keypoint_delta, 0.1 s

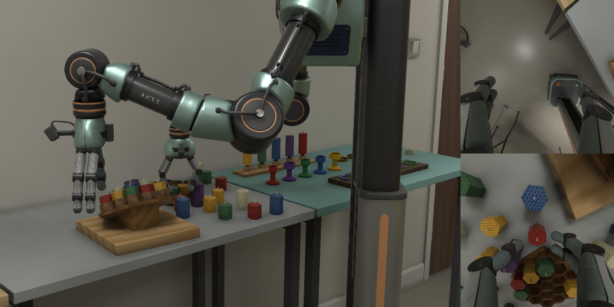R -143 536 1954, 0 100 0, -98 0 -18, 44, tips 0 -31 145, 12 30 147, -12 30 146. L -256 360 1261, 0 100 0, 3 0 100, 126, tips 0 75 145, 12 -74 147, -12 -74 147. Base. Camera 608, 0 22 98, 100 -1 0

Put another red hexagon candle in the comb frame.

R500504500505499500496499498t500501500i500499500m500500500 L500500500500500500500500500 B500500500
